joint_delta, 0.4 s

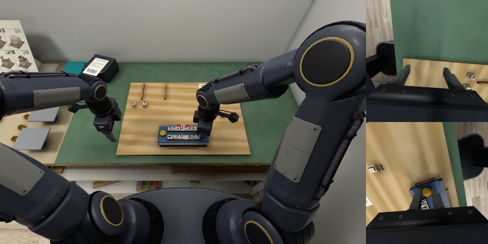R joints -25 36 -4 114 -26 40 -34, 392 -82 871, 0 0 -100, -97 24 0, 23. L joints 28 22 28 116 -40 51 -64, 391 260 899, 0 0 -100, 100 0 0, 82. Torso joints 497. Base. Head 0 58. Camera 42 1 1497, 54 0 -84, 0 -100 0

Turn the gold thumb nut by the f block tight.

R502499501500499502495515 B500500500
